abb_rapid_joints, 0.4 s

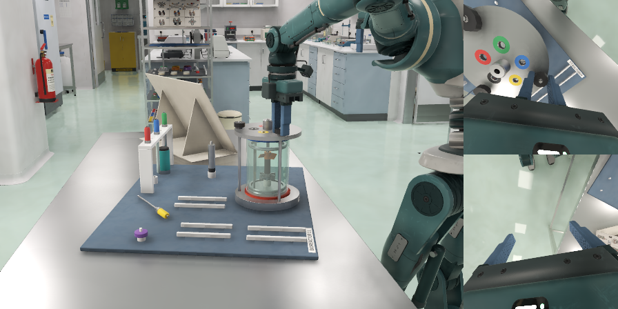R joints 117 30 -97 103 -65 92 -108, 407 -88 378, 0 0 -100, 0 100 0, 110. L joints 63 131 -81 137 -86 69 -89, 162 463 218, 0 0 -100, -100 9 0, 26. Torso joints 467. Base. Camera -744 1142 474, 83 -49 -27, -51 -86 0
T_ROB_R: MoveAbsJ [117.3,30.2,-96.5,103.3,-65.5,91.9,-107.8], vmax, fine, tool0;
T_ROB_R: g_MoveTo 110.0;
T_ROB_L: MoveAbsJ [63.0,131.4,-81.1,137.1,-86.3,69.4,-88.7], vmax, fine, tool0;
T_ROB_L: g_MoveTo 26.2;
Set_torso [467.4];
Set_base [0.0,0.0,0.0];

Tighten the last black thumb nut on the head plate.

T_ROB_L: MoveAbsJ [65.1,131.0,-82.1,136.8,-86.7,71.0,-139.5], vmax, fine, tool0;
T_ROB_L: g_MoveTo 0.0;
Set_base [0.2,-0.1,0.0];
